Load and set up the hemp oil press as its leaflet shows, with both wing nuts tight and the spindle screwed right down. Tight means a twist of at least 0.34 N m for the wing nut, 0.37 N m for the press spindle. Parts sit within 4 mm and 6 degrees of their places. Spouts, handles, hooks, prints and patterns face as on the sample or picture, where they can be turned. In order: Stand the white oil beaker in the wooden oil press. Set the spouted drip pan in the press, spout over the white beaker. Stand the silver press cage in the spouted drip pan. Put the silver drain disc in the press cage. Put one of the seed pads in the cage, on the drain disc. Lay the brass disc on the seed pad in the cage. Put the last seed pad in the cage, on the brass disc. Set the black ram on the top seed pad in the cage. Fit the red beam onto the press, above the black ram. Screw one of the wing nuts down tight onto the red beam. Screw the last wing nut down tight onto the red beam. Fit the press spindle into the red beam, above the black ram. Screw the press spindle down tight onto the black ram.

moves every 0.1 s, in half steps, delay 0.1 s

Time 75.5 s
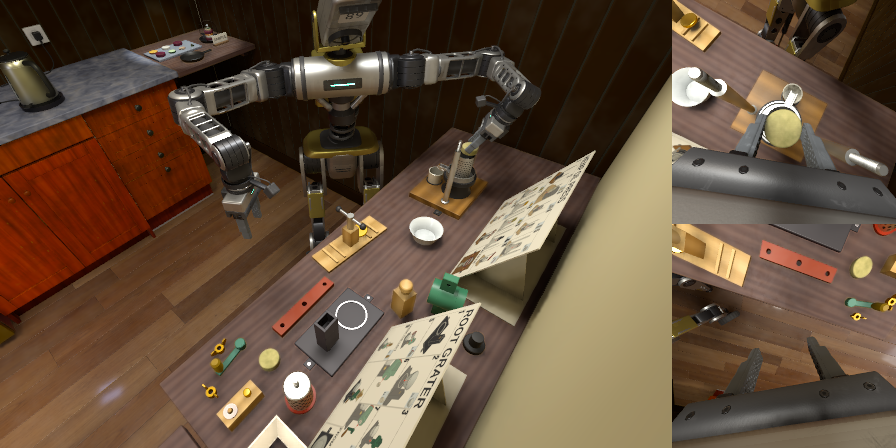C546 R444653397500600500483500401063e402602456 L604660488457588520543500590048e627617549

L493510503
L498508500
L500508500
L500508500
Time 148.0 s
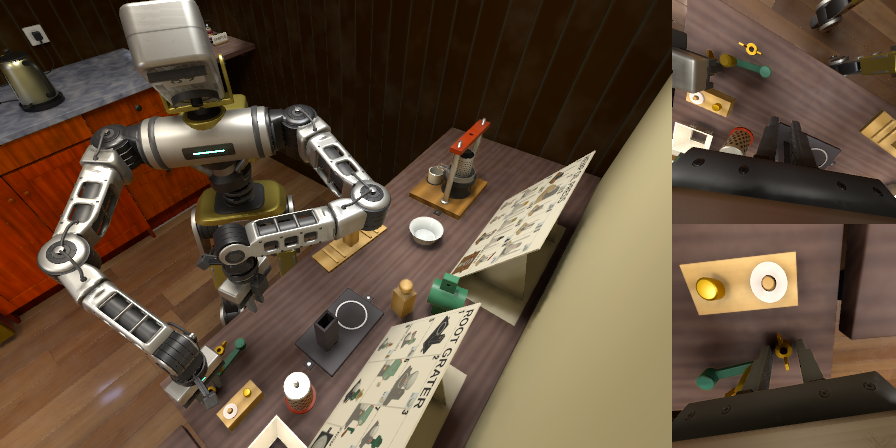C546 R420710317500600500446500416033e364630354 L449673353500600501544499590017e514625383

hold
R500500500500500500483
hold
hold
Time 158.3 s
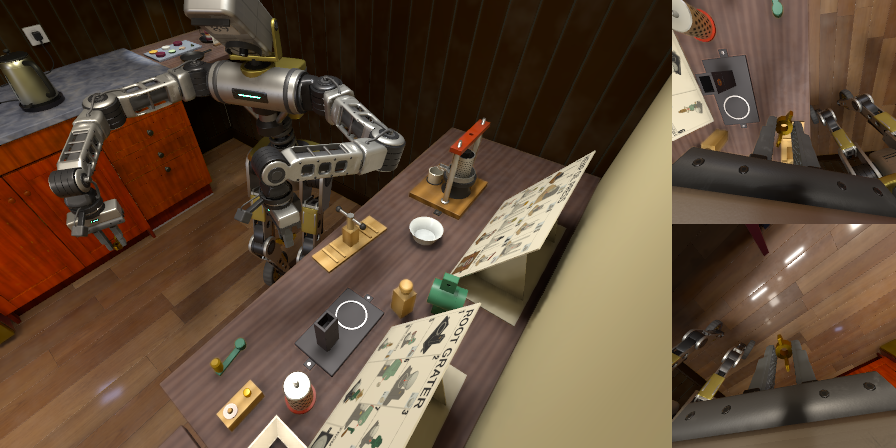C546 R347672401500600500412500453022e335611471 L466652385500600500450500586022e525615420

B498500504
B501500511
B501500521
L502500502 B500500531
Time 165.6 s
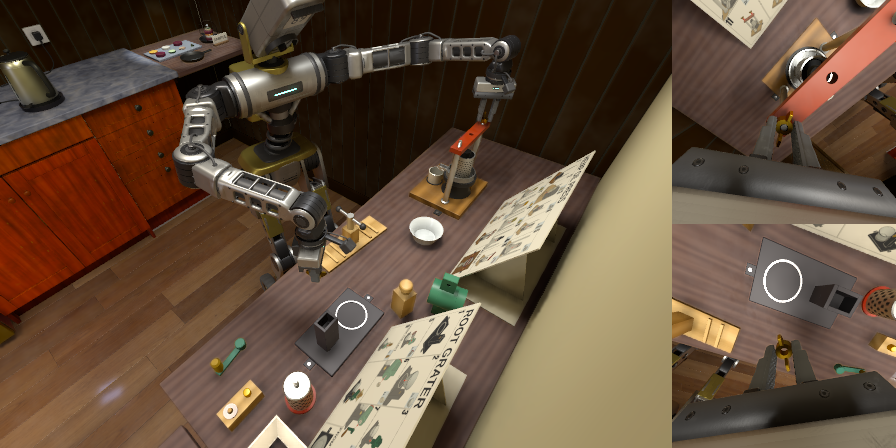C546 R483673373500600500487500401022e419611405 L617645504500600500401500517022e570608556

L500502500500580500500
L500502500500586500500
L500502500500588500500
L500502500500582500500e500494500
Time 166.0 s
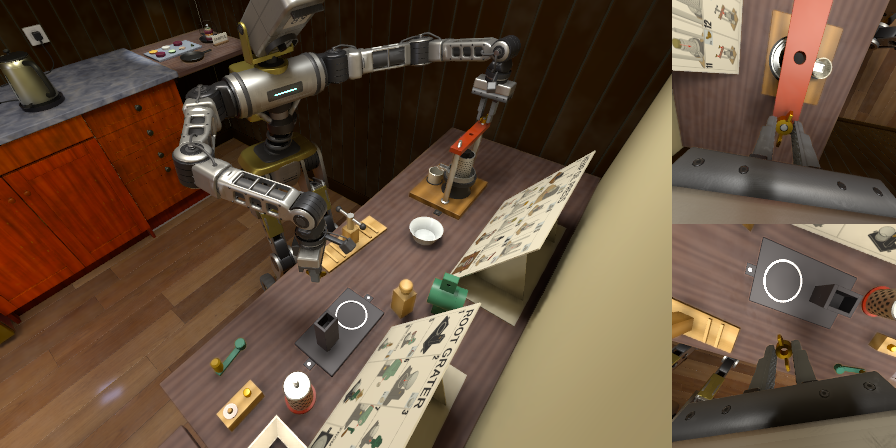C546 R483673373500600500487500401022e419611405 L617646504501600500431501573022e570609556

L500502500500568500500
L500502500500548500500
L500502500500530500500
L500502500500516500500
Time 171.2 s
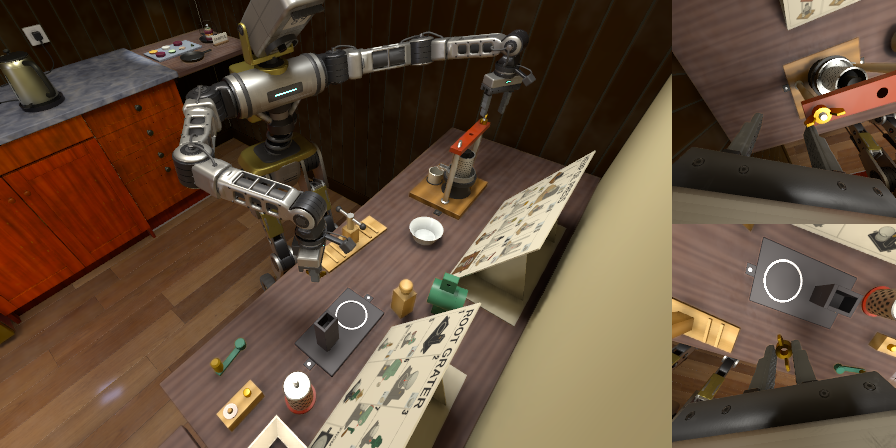C546 R483673373500600500487500401022e419611405 L628645513500600500405499468058e570608554

L513500447501478499500
L491500448501478499500
L466500466500478500500
L447500492500478500500
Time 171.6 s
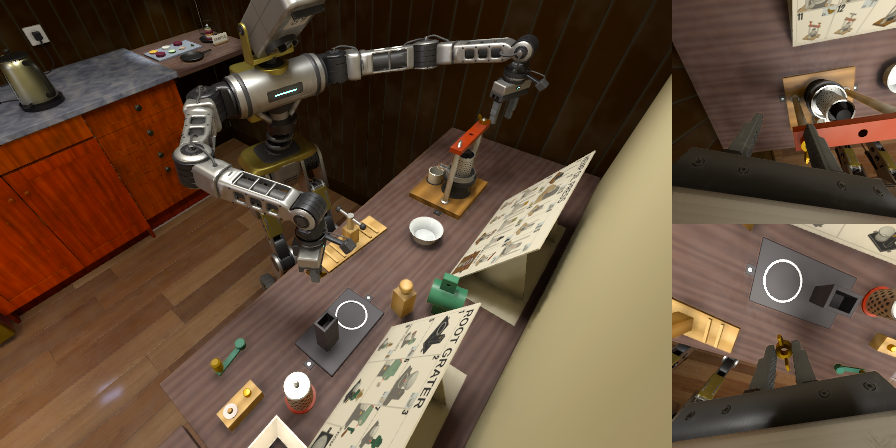C546 R483673373500600500487500401022e419611405 L629645503500600501412500453057e571606542

L444500525500478500500
L449500543500480500500
L470500527499488501500
L490502499499496501500
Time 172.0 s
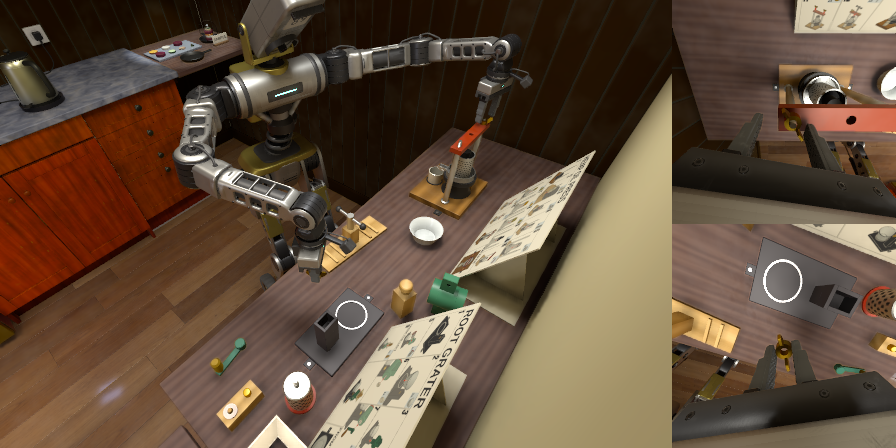C546 R483673373500600500487500401022e419611405 L618645508501600501420501440058e570609557

L499504483
L501506482
L500506489
L500504494
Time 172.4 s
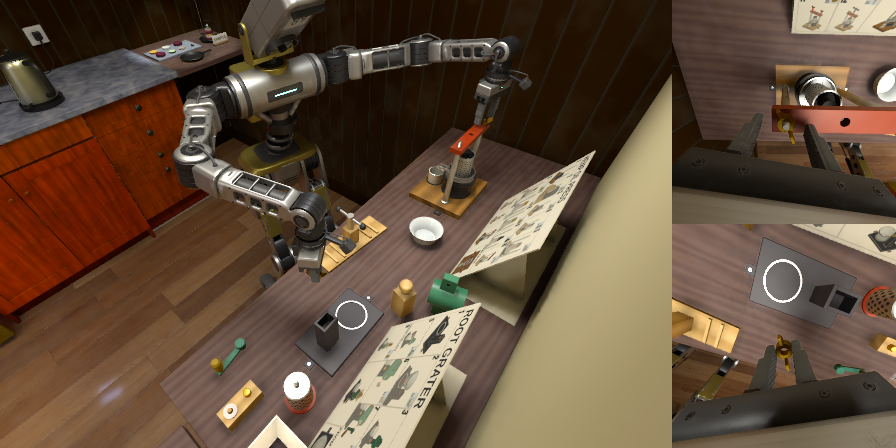C546 R483673373500600500487500401022e419611405 L617646505500600500421500439058e570609556

L500502497
hold
hold
L500500500500516500476
L500500500500536500500
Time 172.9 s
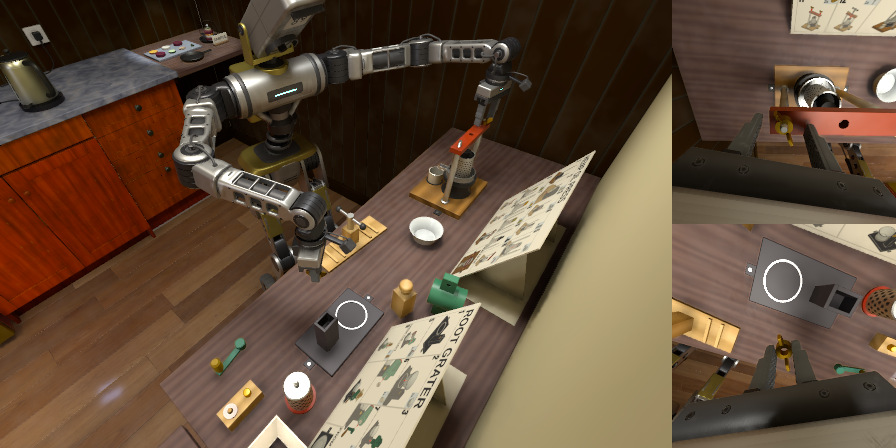C546 R483673373500600500487500401022e419611405 L617647504500600500421500439058e570609556

L500500500500562500500
L500500500500588500500
L500500500500598500500
L500500500500596500500e500494500
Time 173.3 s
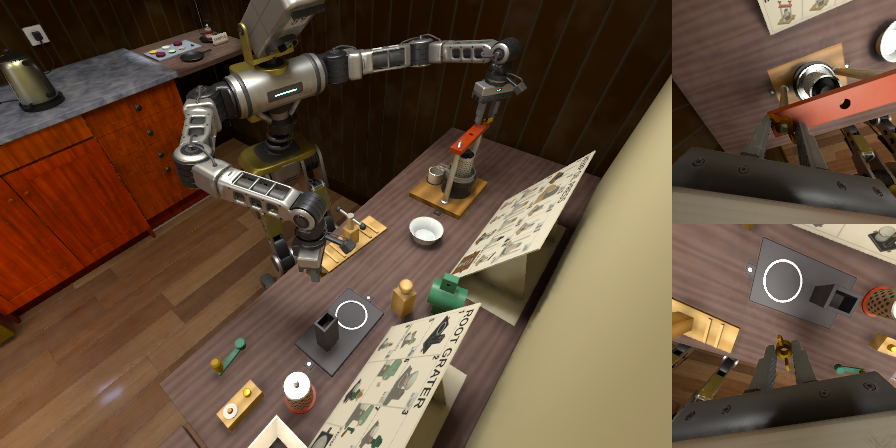C546 R483673373500600500487500401022e419611405 L617647504500600500402500481034e570610556

L500500500500578500500
L500500500499556501500
L500500500499546501500
L500500500500546500500
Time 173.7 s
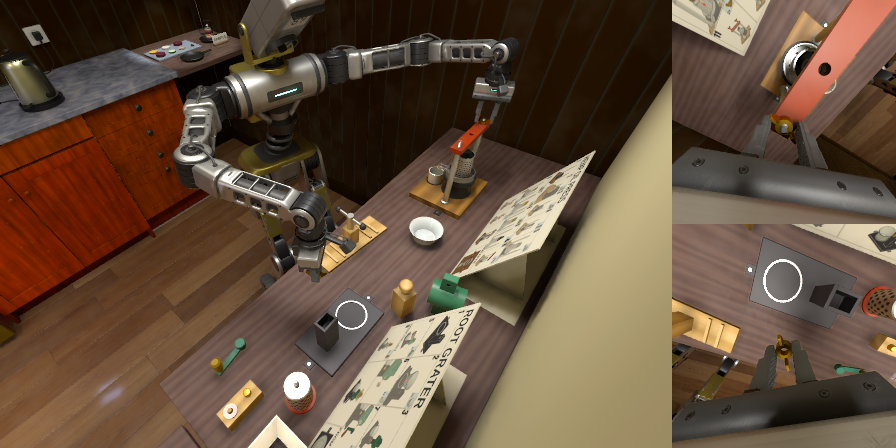C546 R483673373500600500487500401022e419611405 L617647504500600500408500539034e570609556

L500500500500546500500
L499500501500548500500
L500500503500548500500
L500500500500548500500
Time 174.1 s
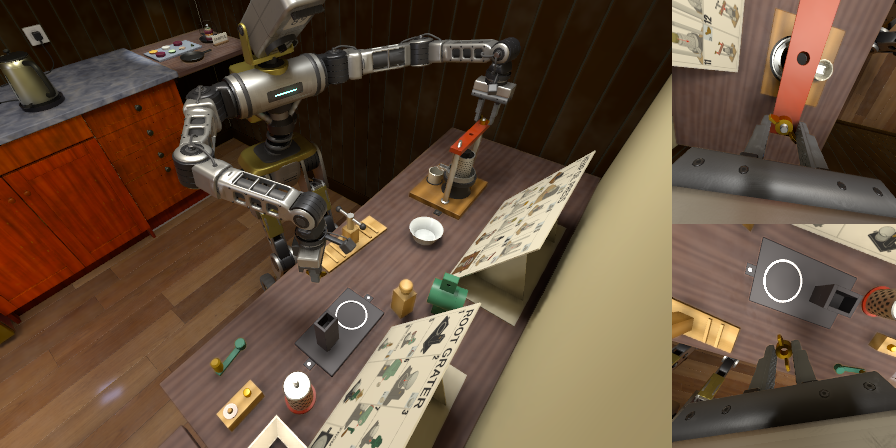C546 R483673373500600500487500401022e419611405 L617647504500600500426500567035e570609556

L500500500500486500500
hold
hold
hold
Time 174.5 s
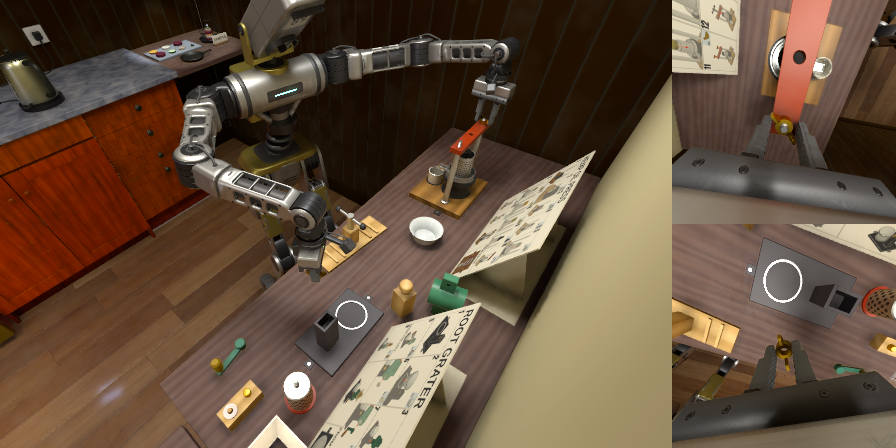C546 R483673373500600500487500401022e419611405 L617647504500600500426500568034e570609556

hold
L500500500500514500500
L500500500500524500500
L500500500500516500500
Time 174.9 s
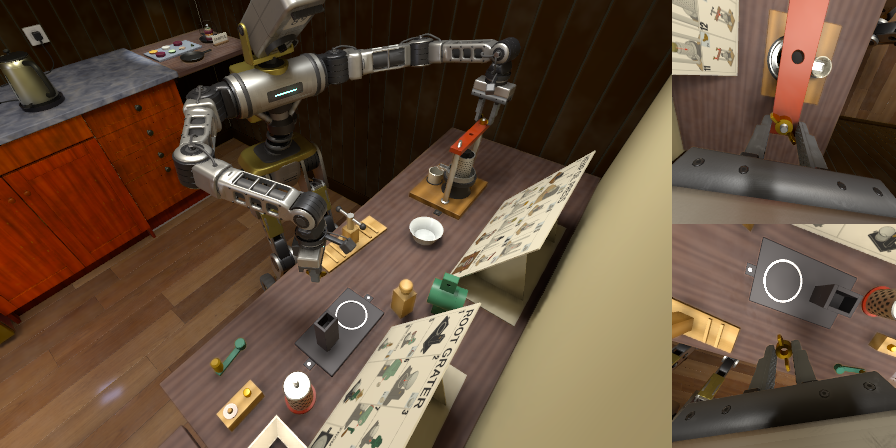C546 R483673373500600500487500401022e419611405 L617647504500600500429500571034e570609556

hold
L500500500500502500500
hold
L500500500500504500500
L500500500500516500500
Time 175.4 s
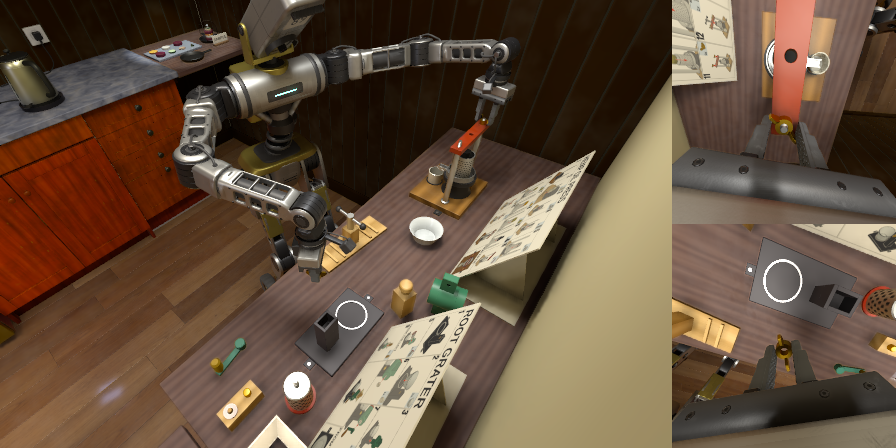C546 R483673373500600500487500401022e419611405 L617647504500600500435500576034e570609556

L500500500500532500500
L500500500500500500500
hold
hold
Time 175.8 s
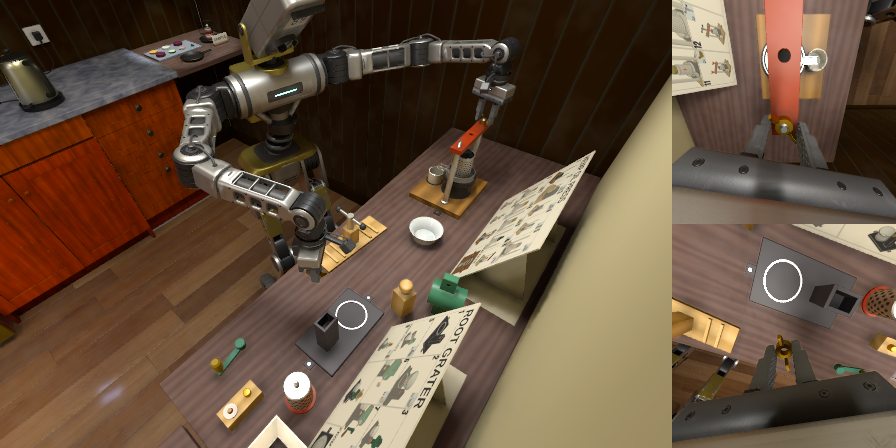C546 R483673373500600500487500401022e419611405 L617647504500600500438500579034e570609556

hold
hold
L500500500500502500500
L500500500500512500500
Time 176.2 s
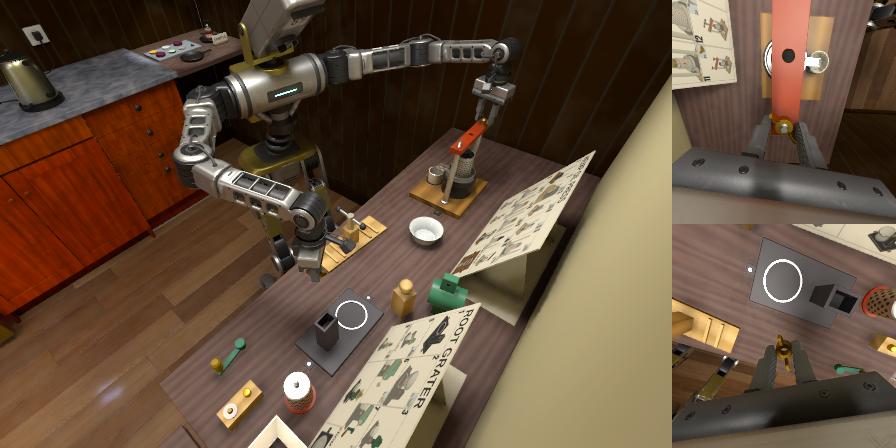C546 R483673373500600500487500401022e419611405 L617647504500600500437500578034e570610556

L500500500500522500500
L500500500500518500500
hold
hold
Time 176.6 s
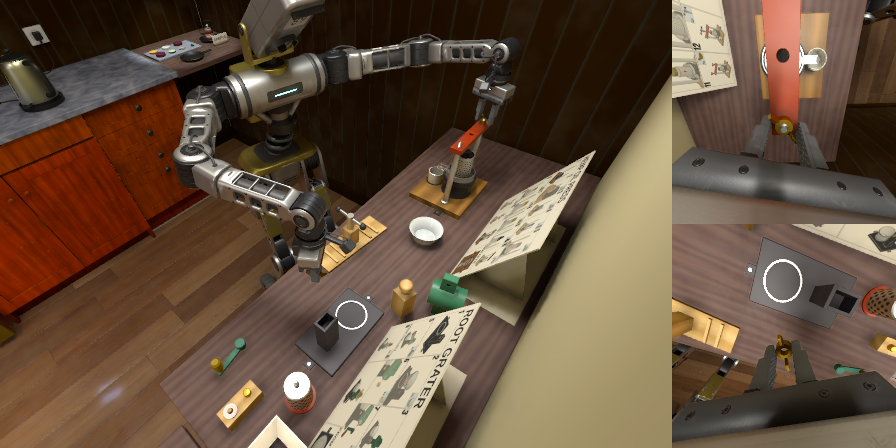C546 R483673373500600500487500401022e419611405 L617647504500600500443500582035e570610556

L500500500500510500515
hold
hold
hold
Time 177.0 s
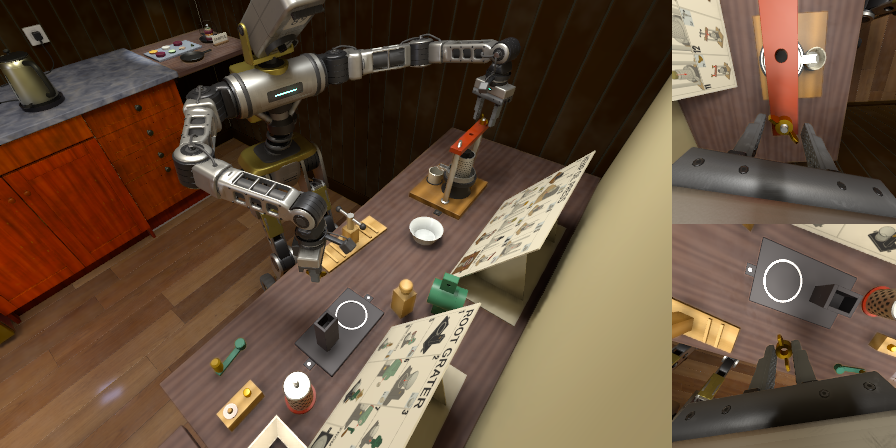C546 R483673373500600500487500401022e419611405 L617647504500600500446500584050e570610556

hold
hold
L500468500
L499436499
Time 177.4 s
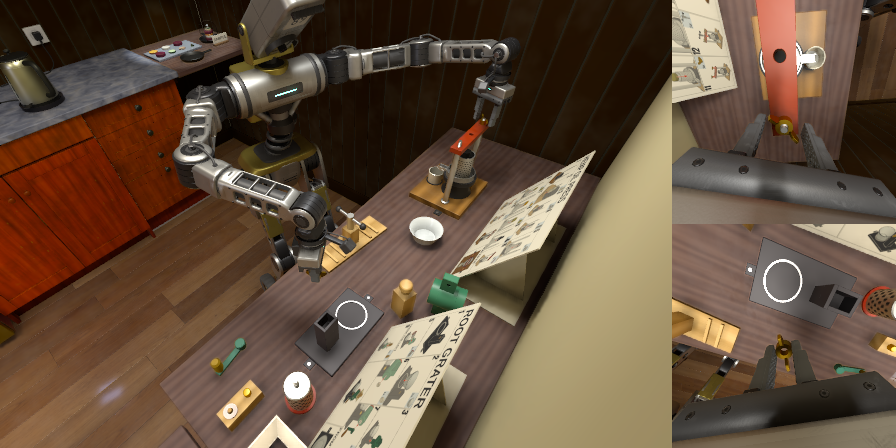C546 R483673373500600500487500401022e419611405 L617646504500600500447500585050e570610556

L490422493500502500500
L478426485500508500500
L458450472500516500500
L435480459500524500500
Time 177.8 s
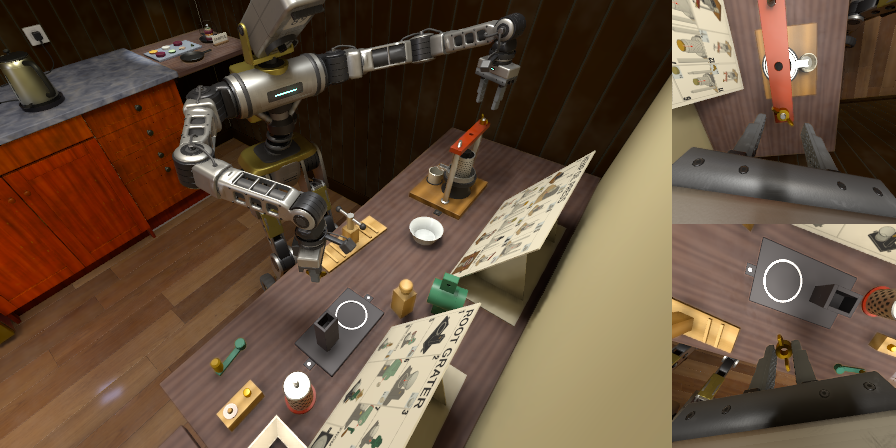C546 R483673373500600500487500401022e419611405 L614630502500600499451501587050e570605552

L416510444500530500500
L403530438501534501500
L398540433501536501500e501506493
L398540433499536501500
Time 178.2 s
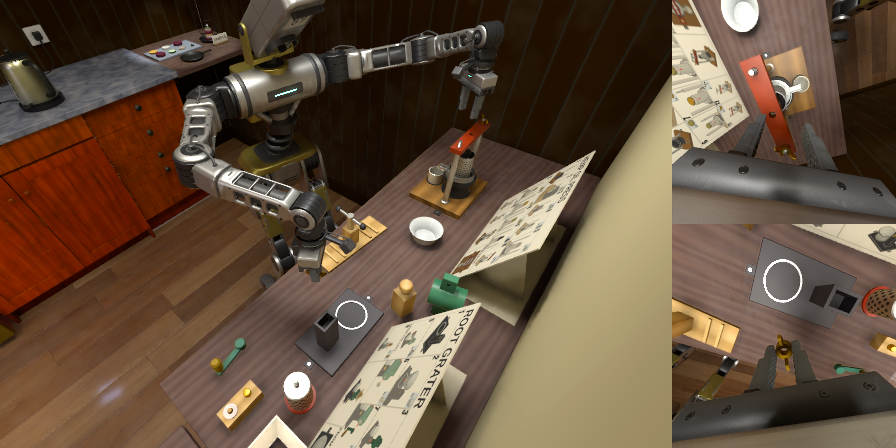C546 R483673373500600500487500401022e419611405 L595633489501600500473500596050e570606552

L395540434499538501500
L397540432499538501497
L397540432499536501500
L397540432500536503500
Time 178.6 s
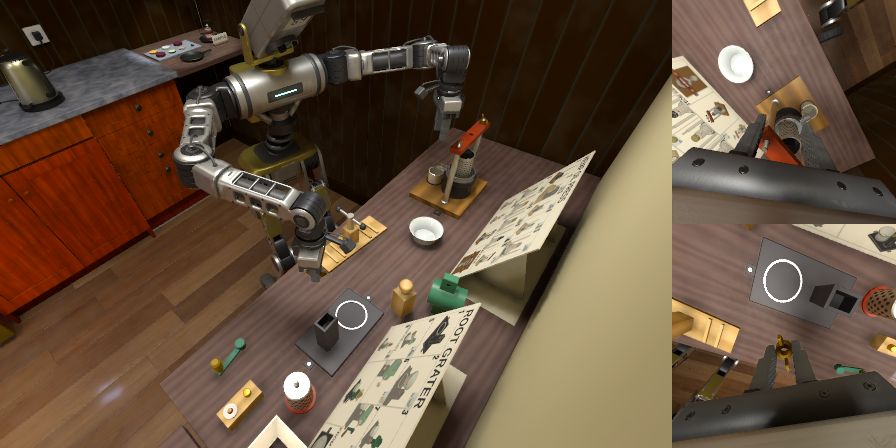C546 R483673373500600500487500401022e419612405 L572642475501600500501500600047e571608545

L397540435500538503500
L398540433499538501500
L398538433500536500500
L398538433500536500500e481508412
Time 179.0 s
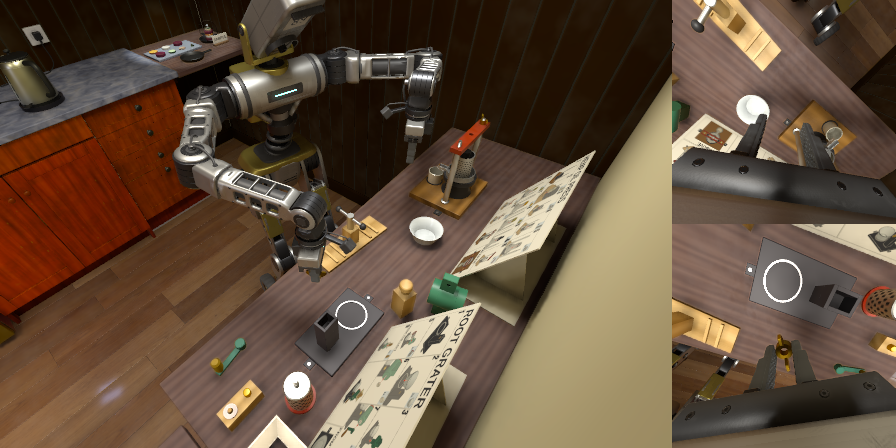C546 R483673373500600500487500401022e419612405 L552650462500600500526500597047e571610530

L398540433499536501500e472506409
L398540433499538501497
L400538435500538500497
L400538438500536500500
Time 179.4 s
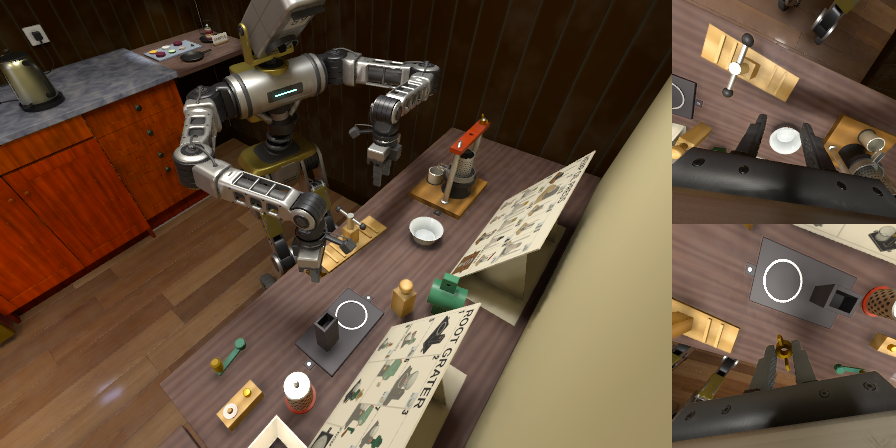C546 R483673373500600500487500401022e419612405 L526659445500600500555500583044e564613509

L411542443499530501500
L427544452499526501500
L451544468497518500500
L471540481497510500500
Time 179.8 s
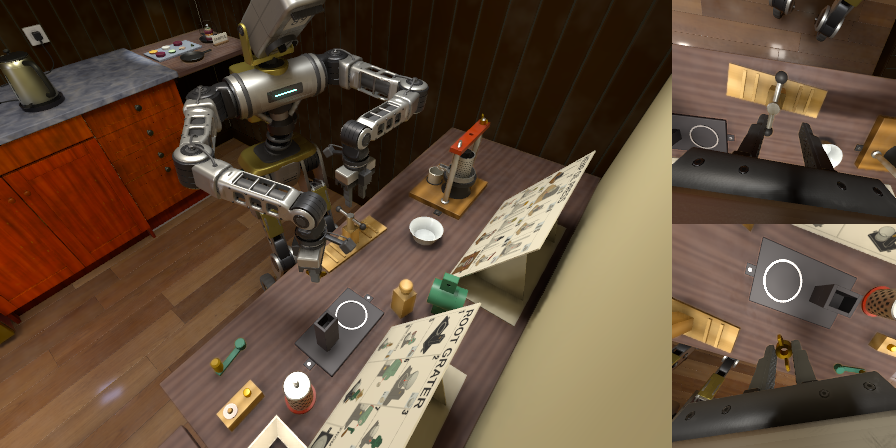C546 R483673373500600500487500401022e419611405 L508669434500600501573500569044e553617492

L488530492
L497520497500502500500
L500512500
hold
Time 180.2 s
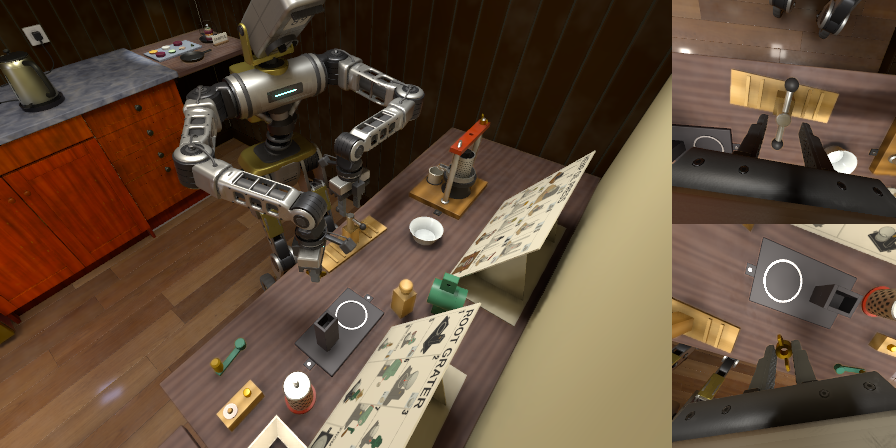C546 R483673373500600500487500401022e419611405 L505675432500600500575500566044e550620489

hold
hold
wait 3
L503514500
L503530500
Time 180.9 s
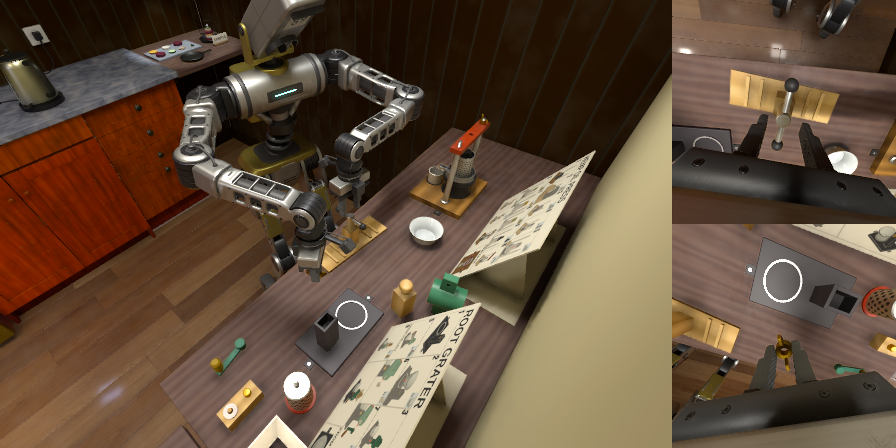C546 R483673373500600500487500401022e419612405 L505675432500600500575500566044e550621489

L501544499500498500500
L501548499
L501546499
L500540500
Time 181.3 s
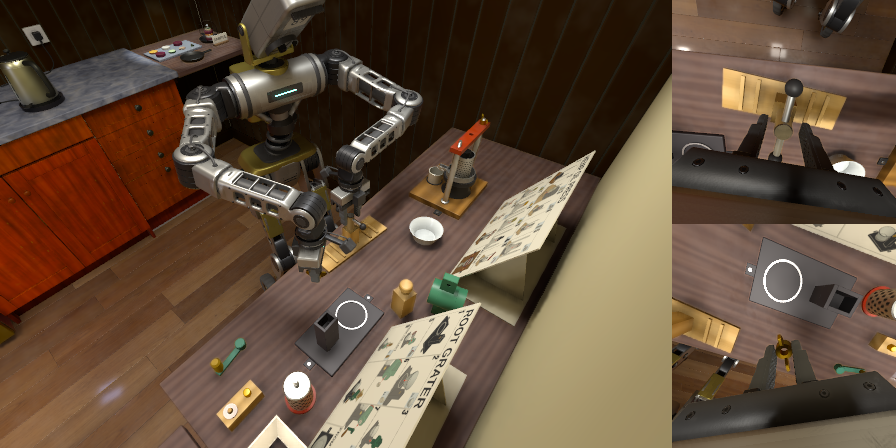C546 R483673373500600500487500401022e419612405 L506685432500600500574500567044e549625489

L500526500
L500514500
hold
hold
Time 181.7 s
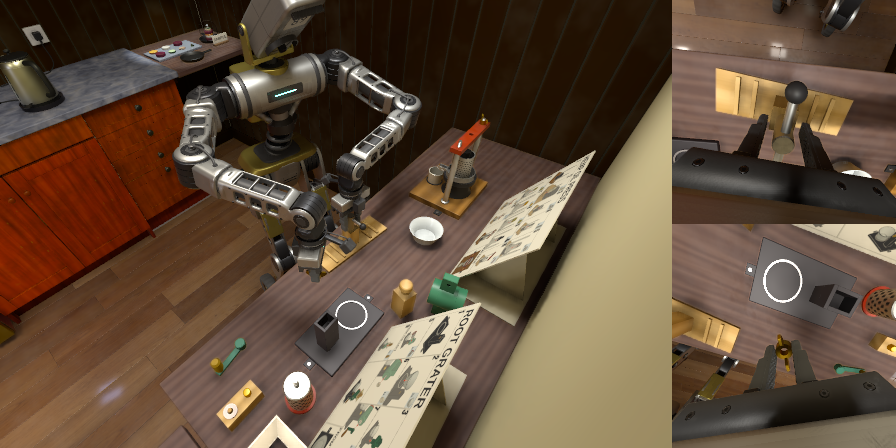C546 R483673373500600500487500401022e419611405 L506690432500600500574500567044e549628489

L500500500500500500471
hold
hold
hold
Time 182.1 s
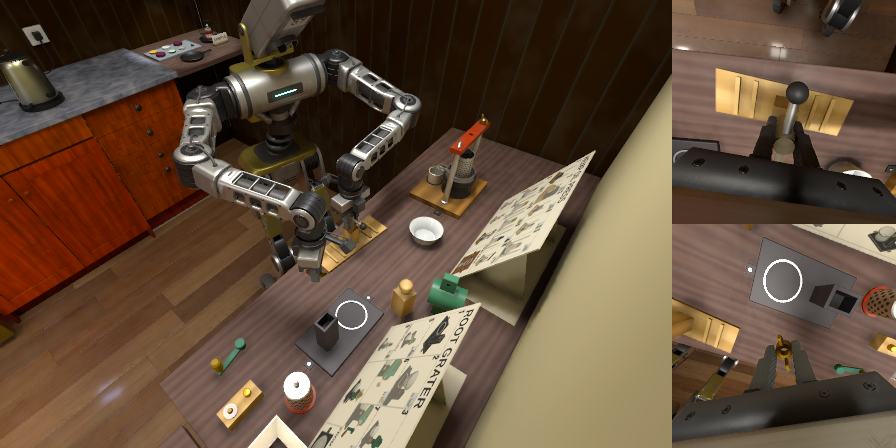C546 R483673373500600500487500401022e419611405 L506690432500600500574500567023e549628489

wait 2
L500482500500500500490
L500462500
L499436499
L500416500
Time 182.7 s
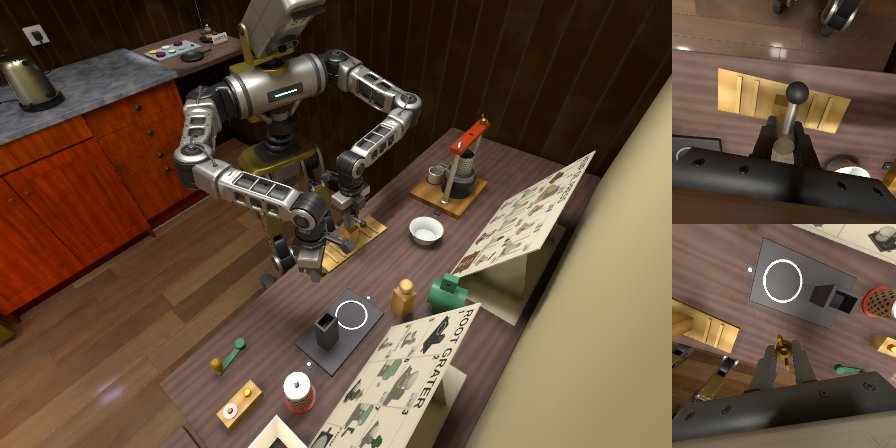C546 R483673373500600500487500401022e419612405 L506686432500600500574500567023e549626489

L500402500
L499400507
L497416524
L496436545
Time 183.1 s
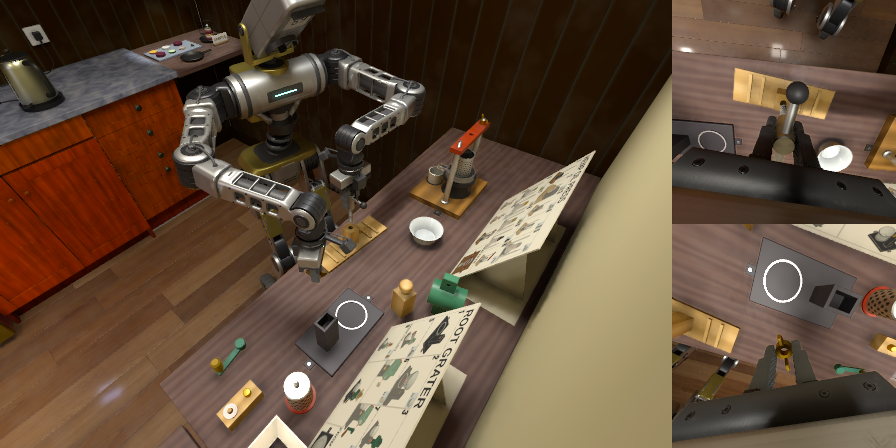C546 R483673373500600500487500401022e419611405 L506667432500600500574500567023e550616489

L493458570
L489478585
L490492588
L491496578
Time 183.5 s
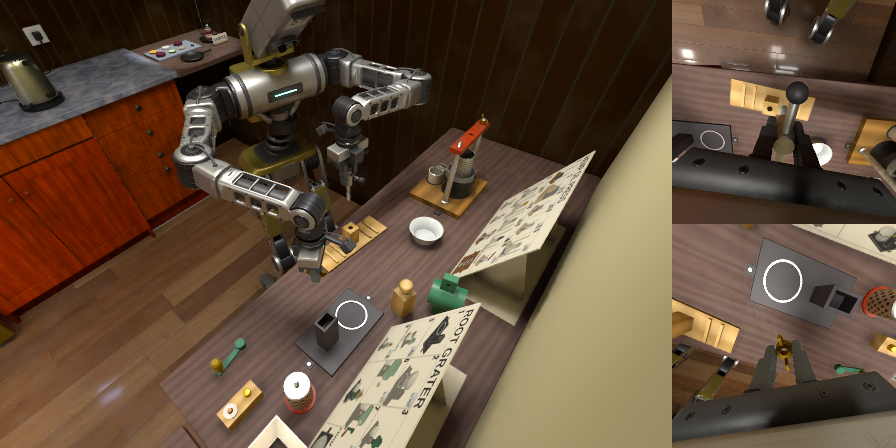C546 R483673373500600500487500401022e419612405 L504657447500600499574500567023e556612496

L492498556
L494498533
L498500514
hold
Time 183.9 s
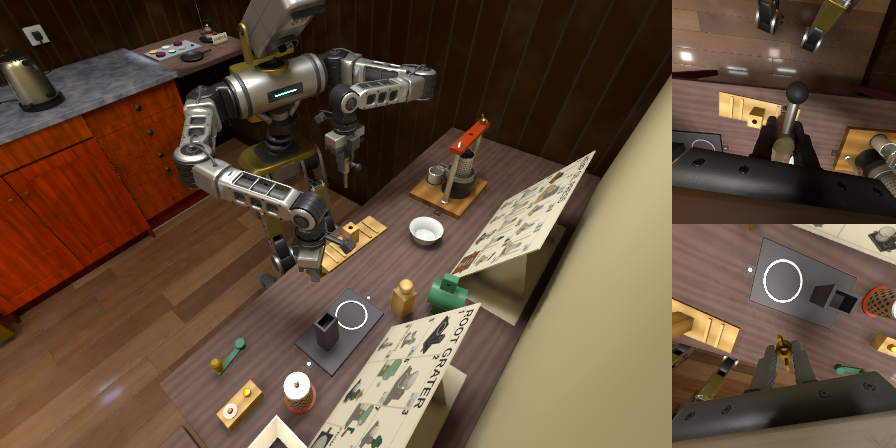C546 R483673373500600500487500401022e419612405 L503656459500600500574500567023e560612502

L500498500
hold
B500500501
B500500507
B500500519
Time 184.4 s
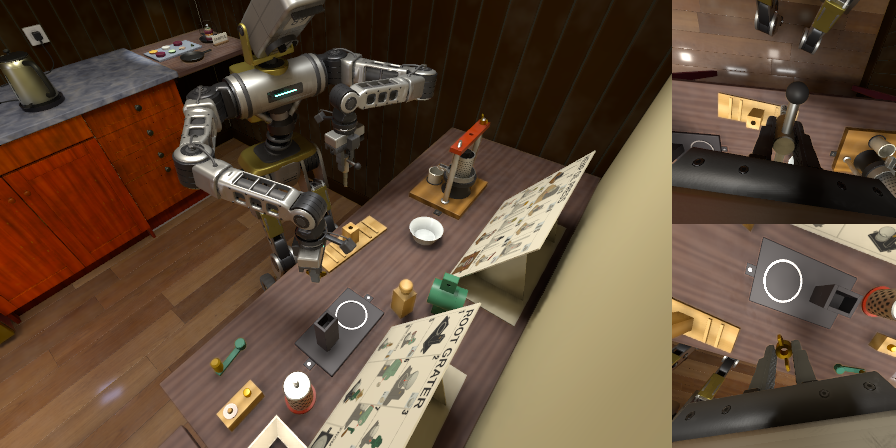C546 R483673373500600500487500401022e419611405 L503657460500600500574500567023e560612502

R501500501 L501498501 B500500533
B500500545
R503500503 B500500555
B500500563
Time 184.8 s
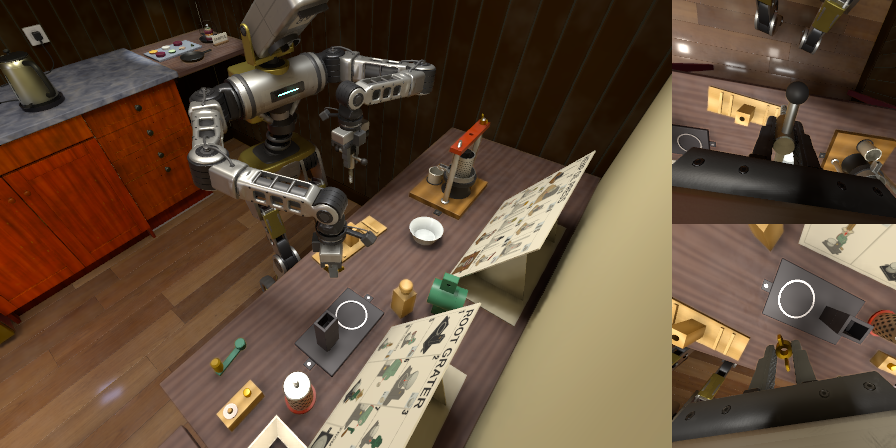C546 R497673377500600500496500400022e430612403 L508657466500600500568500574023e562612513

B500500569
R502498499 L501498502500498500500 B500500572
B500500573
B500500571
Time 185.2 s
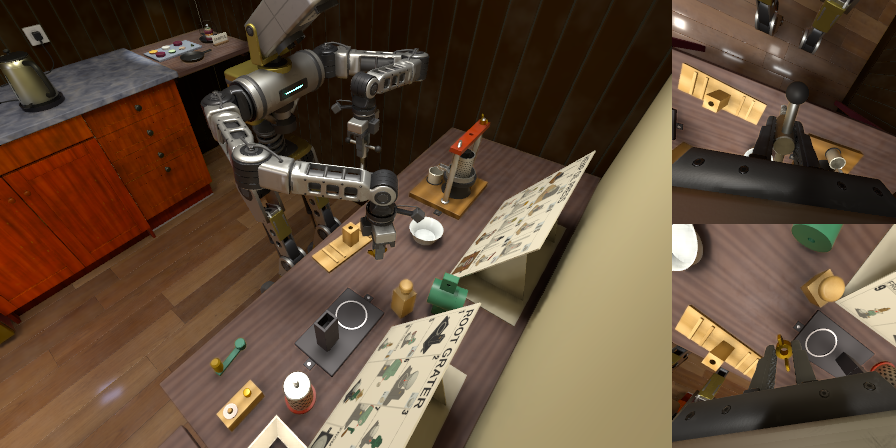C546 R526673391500600500517500401022e455612403 L518657480500600500550500586023e561612538

B500500566
R498500501 B500500559
B500500549
B500500538
